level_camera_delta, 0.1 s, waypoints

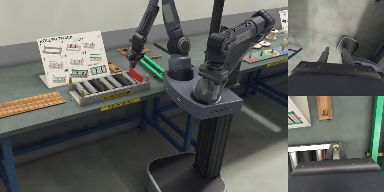R -22 894 1967, -17 95 26, 85 0 53, 17. L 310 649 1190, 0 100 0, -68 0 73, 43. Base. Camera 981, 3 49 87, 100 -6 0

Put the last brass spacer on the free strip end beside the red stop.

R500503500500500500483 L500500500500500501500 B500500500
